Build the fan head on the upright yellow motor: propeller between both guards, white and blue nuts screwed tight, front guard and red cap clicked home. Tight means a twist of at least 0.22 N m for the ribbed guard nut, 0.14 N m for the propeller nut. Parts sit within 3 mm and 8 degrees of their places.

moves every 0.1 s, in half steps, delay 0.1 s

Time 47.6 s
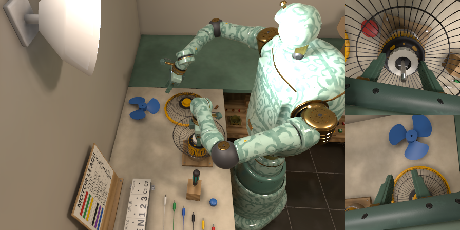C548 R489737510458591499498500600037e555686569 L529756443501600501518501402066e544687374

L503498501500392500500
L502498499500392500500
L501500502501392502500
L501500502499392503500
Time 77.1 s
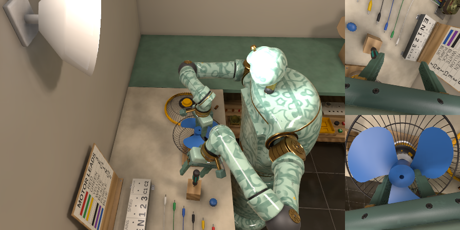C548 R530741443500600500463500593047e517708510 L517719376458591493410458489072e578689322

R502502499
hold
R504502501
hold
R503502501
hold
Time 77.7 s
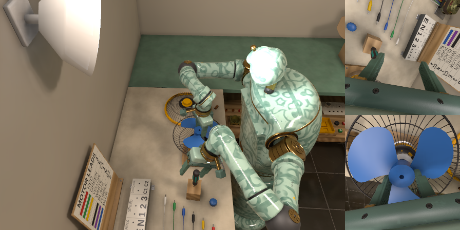C548 R530741443499600500463500593047e517708511 L517720376458591493410458489072e578689322

R501502502
hold
R500502500
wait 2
R499502498
R500502500
hold
R503506501
R503510501
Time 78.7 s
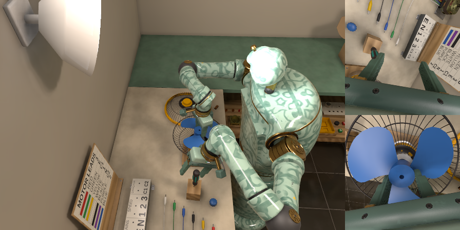C548 R530741443499600500463500593047e517708511 L517720376458591493410458489072e578689322

hold
R502512499
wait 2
R502506499
R501502497
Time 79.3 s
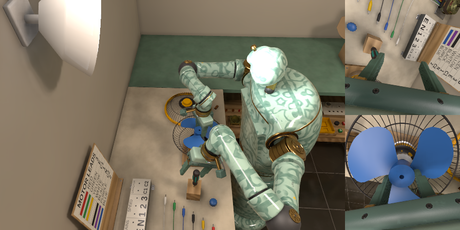C548 R530741443499600500463500593047e517708511 L517720376458591493410458489072e578689322

R504502499
hold
R504502501
R503502503
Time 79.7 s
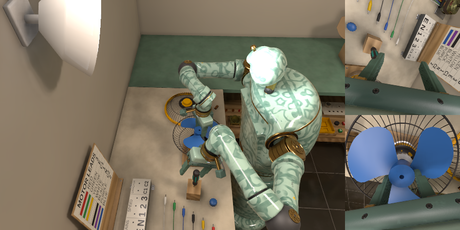C548 R530741443499600500463499593047e517707510 L517720376458591493410458489072e578689322

hold
R501502502
hold
R498502501
hold
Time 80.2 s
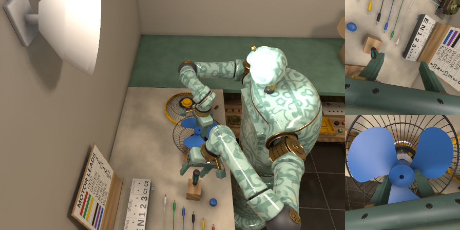C548 R530741443499600500463500593047e517708511 L517720376458591493410458489072e578689322

hold
R501498497
hold
R501498497
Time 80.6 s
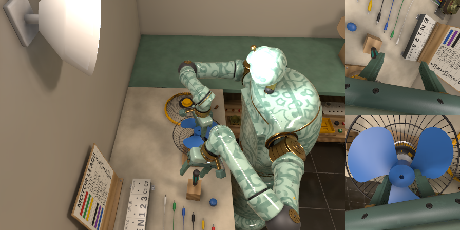C548 R530741443500600500463500593047e517708511 L517720376458591493410458489072e578689322

R504498499
hold
hold
hold
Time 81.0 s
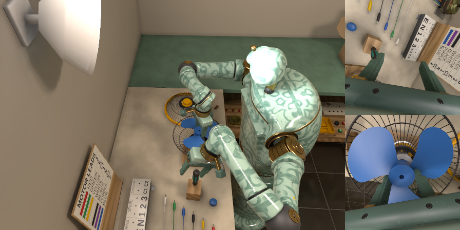C548 R530741443499600500463500593047e517708510 L517720376458591493410458489072e578689322

R503500501
R502504499
R502506499
R502504499
hold
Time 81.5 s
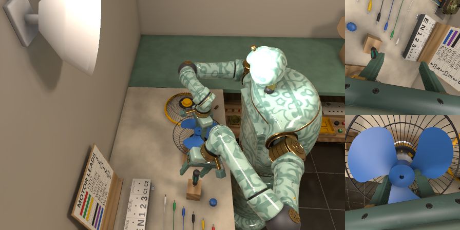C548 R530742443499600500463500593047e517708511 L517720376458591493410458489072e578689322

hold
R502506499
R502514499
R502520499
R503520501
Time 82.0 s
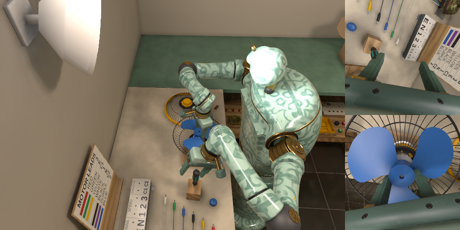C548 R530744443499600500463500593047e517709511 L517720376458591493410458489072e578689322

R503516501
R502510499
hold
hold
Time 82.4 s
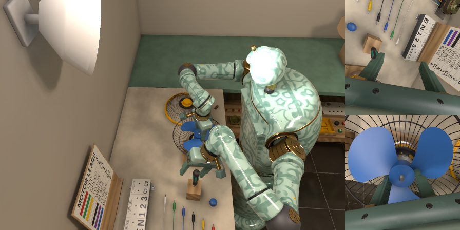C548 R530747443499600500463500593047e517712511 L517720376458591493410458489072e578689322

hold
R502504499499500498513
hold
hold
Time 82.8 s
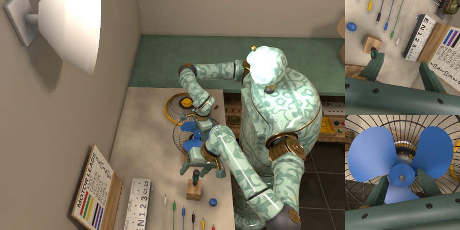C548 R530748443500600500463500593060e517712511 L517720376458591493410458489072e578689322

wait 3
R501490502
R497476505499500503500
R489456512498498507500
R479442519497498509500
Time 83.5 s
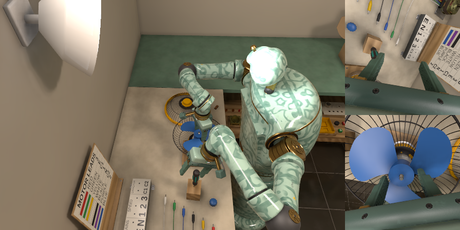C548 R529744443499600499463500593060e517708513 L517720376458591493410458489072e578689322

R465430530492498515500
R455426542490498520500
R448426548491498524500
R445430551490496526500
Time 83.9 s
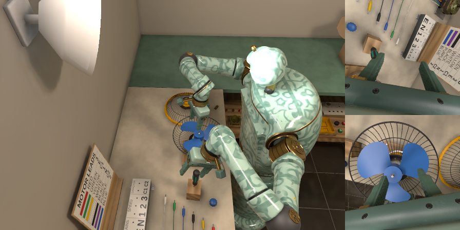C548 R521729451486599493461501592060e519697524 L517720376458591493410458489072e578689322

R441434552490496526500e520476569
R439438553491498524500
R444448549492498521500
R453460542493498517500
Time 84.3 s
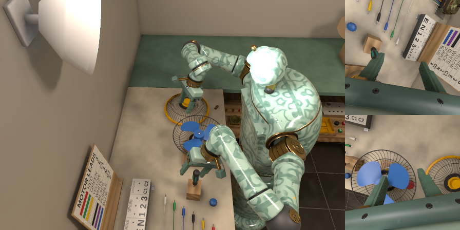C548 R508715462469594485459501591060e523693538 L517720376458591493410458489072e578689321

R465474530495500512500
R479486519498500507500
R490494509
hold
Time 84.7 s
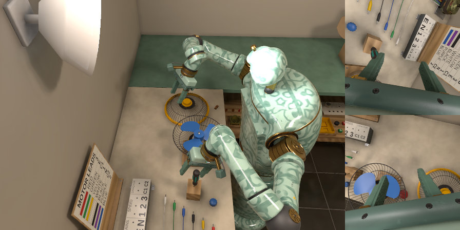C548 R501710468462591482458500591060e525692543 L517720376458591493410458489072e578689322

hold
hold
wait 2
R502492499e504488501 L503490501e499500498
R504478499e512468505 L503478501501500502500e500492500
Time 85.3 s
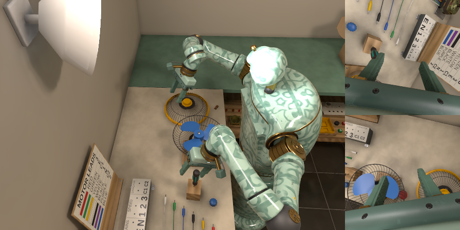C548 R501710468462591482458500591060e526692543 L517719376458591493410458489072e578689322

R504464501e519452507 L504466501e503478501
R504456501e521444506 L504456501e507464502
R504448501e522440503 L504446501e506454506
R502448499e520442502 L502446499e504456507
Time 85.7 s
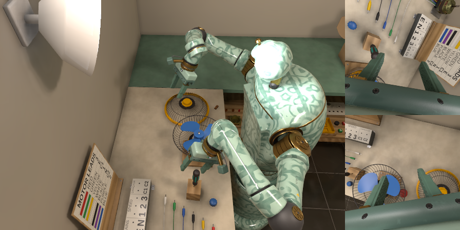C548 R502700468461590482458500591060e530679544 L517709376458590494410457489072e579682322

R500454500e517448501 L500454500e506460505
R500458500501500502500e515454501 L500460500e506460505
R503460501e515454501 L500460500e506460505
R502458499e515452501 L500458500e506458505
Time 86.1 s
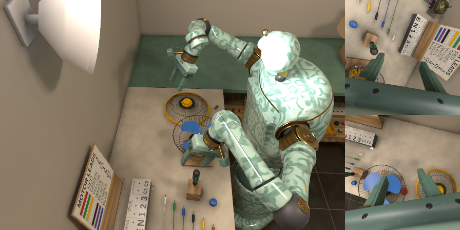C548 R502690468461590482458500591060e534668544 L517700376458590494410457489072e580673324

R500458500e515454500 L503458501e507460502
R500458500e513456500 L501460502e506460505
R500464500e511460501 L500464500e506462505
R500464500e513458500 L500462500e505462503
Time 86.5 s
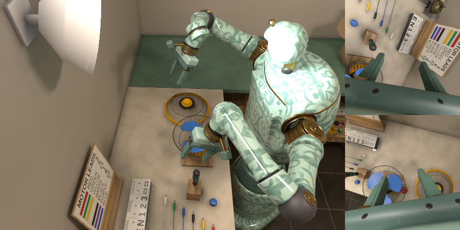C548 R502682468461590482458500591060e537658544 L517691376458590494410457489072e581664324

R500462500e513456500 L500460500e505462503
R500462500e511458501 L500462500e505462503
R500462500499500498500e511456501 L500462500e505460503
R500466500e511456501 L500466500e505462503
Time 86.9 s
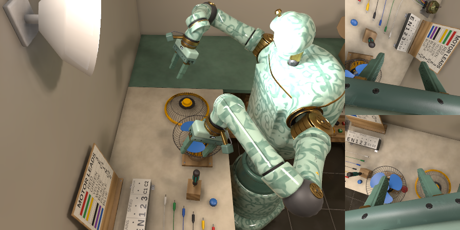C548 R502674468461590482458500591060e539651544 L517684376458590494410457489072e582658325

R500476500e509466501 L500476500e503470501
Re505482503 L500490500
R499498503
hold
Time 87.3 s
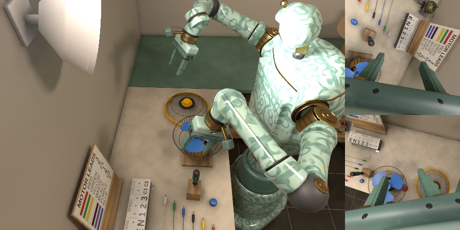C548 R501671468462591482458500591060e540644544 L517680376458590494410457489072e582652325

R500496500
hold
hold
L504506499499498498500
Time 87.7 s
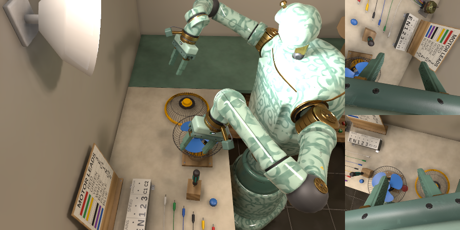C548 R501671468462591482458500591060e540644544 L517680376458590494410457489072e582652325

L507516496501494497500
L517536495508486498500
L527558493511478496496
L532580494515468493500
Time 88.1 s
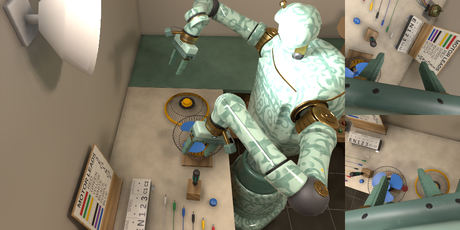C548 R501671468462591482458500591060e540644544 L519686375460591494411459481070e583654324

L533596498518460490494
L535604504519454488500
L535604506519448488495
L537604505519444488500
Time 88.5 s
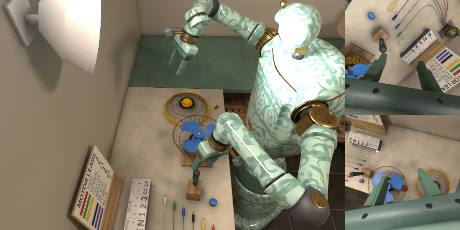C548 R501670468462591482458500591060e540644544 L527710375471595495422473444057e587666321

L535604506519442486494
L533604506517440486500
L532606507515438487500
L532606507514440485500
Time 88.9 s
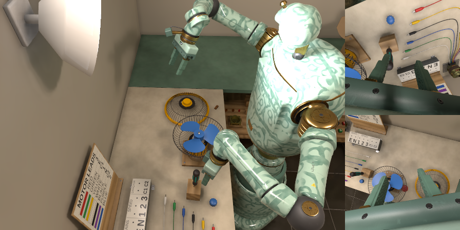C548 R501670468462591482458500591060e540644544 L534730376482598496448487416051e587674321

L532604507512442486500
L530604507508446487500
L530604507505450488500e495540510
L525596505503458491500e495540512
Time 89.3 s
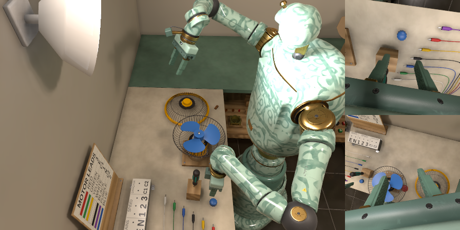C548 R501670468462591482458500591060e540644544 L540754377494600499487498401051e587685322

L518584505504466492500
L512562505503476495500
L507538502501486497500
L504520501499494498500
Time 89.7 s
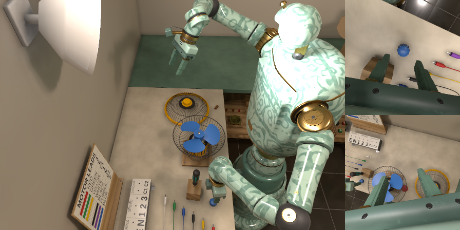C548 R501670468462591482458500591060e540644544 L543771378500600500510500401051e587693325

hold
hold
hold
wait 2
L500496500
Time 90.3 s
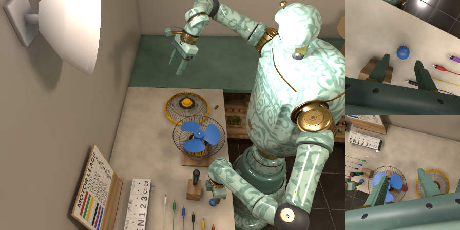C548 R501670468462591482458500591060e540644544 L544772378501600500512500401051e586694325

hold
hold
L500510500
L499522498
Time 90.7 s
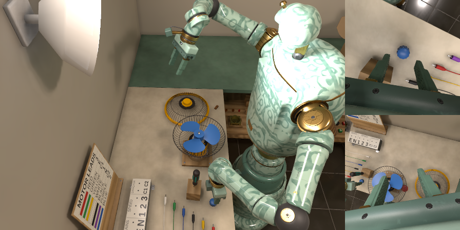C548 R501670468462591482458500591060e540644544 L544772378500600500512500401051e586694325

L499538498
L499550498
L499550498
L501540497
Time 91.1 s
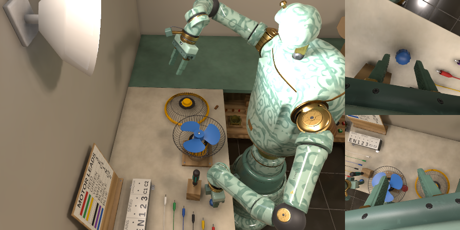C548 R501670468462591482458500591060e540644544 L543782378501600500512500401051e586699327

L502526499
L500512500
L501504502
hold
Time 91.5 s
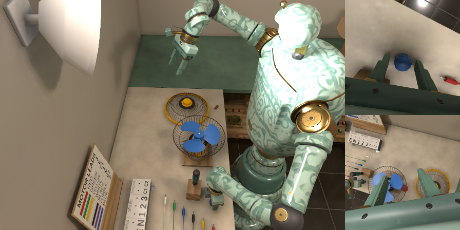C548 R501670468462591482458500591060e540644544 L543786378501600500512500401051e586701328

hold
hold
L500500500500500500460
L500500500500500500460
L502498499500500500460
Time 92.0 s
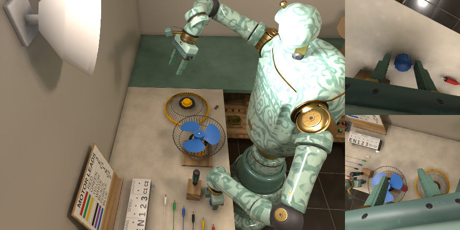C548 R501670468462591482458500591060e540644544 L543787378501600500512500401031e586701328

L502498499500500500490
L500498500501500502490
L500500500501500502490
L500500500500500500500
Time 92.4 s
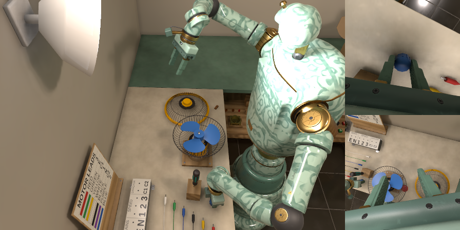C548 R501670468462591482458500591060e540644544 L543786378500600500512500401031e586701328

hold
hold
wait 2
L502490493500498500500
L504478486500496500500
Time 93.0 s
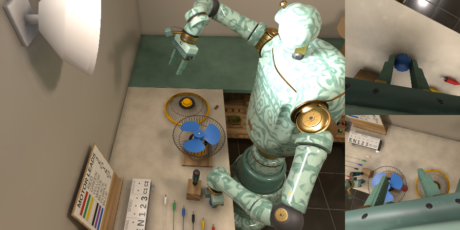C548 R501670468462591482458500591060e540644544 L543786378500600500512500401031e586701328

L507456477500488500500
L508436472500480500500
L507418477500470500500
L503408489500462500500
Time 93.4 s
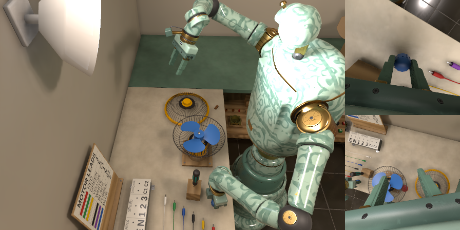C548 R501670468462591482458500591060e540644544 L545775372500600500523500403031e592693323

L497406511499454498500
L492408534499448498500
L488416554500444500500
L485426570500442500500e443496525
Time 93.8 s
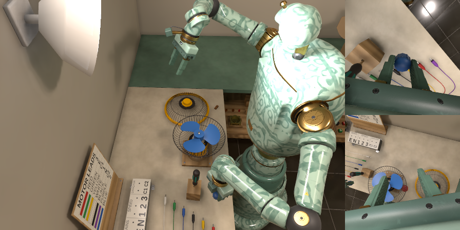C548 R501670468462591482458500591060e540644544 L544755376500600500556500417031e588689323

L482436581500440500500e428502538
L480444588500438500500e420508551
L478452595500436500500
L478458595500436500500
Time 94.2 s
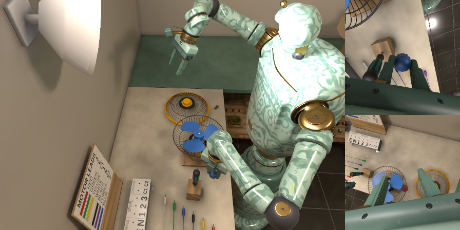C548 R501670468462591482458500591060e540644544 L539742394500600500587500451031e571690333

L478464597501438502500
L479470599501440502500e429500579
L478474602501442502500e432486583
L478480602501446502500e439486586
